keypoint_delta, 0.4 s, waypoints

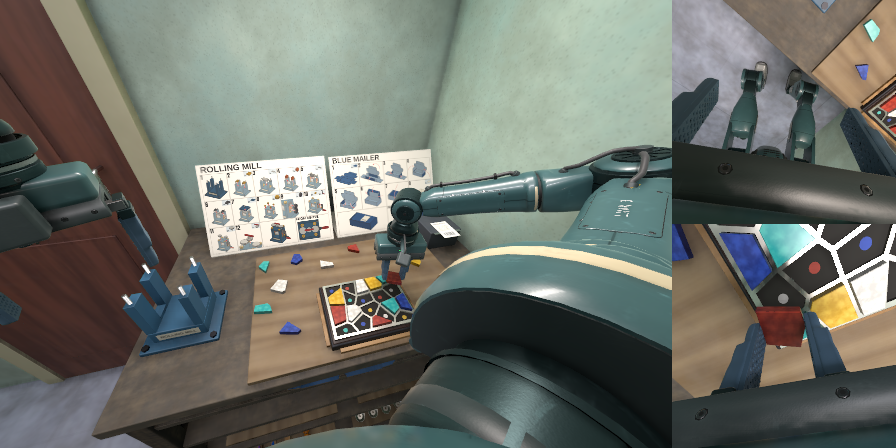R 151 446 407, 0 100 0, -100 0 -3, 36. L -286 198 174, 0 100 0, 75 0 66, 110. Base. Head -41 35. Camera 534, 0 57 82, 100 0 0

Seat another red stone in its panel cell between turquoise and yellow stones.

R469509468458500509536500489 L500500500 B500500500
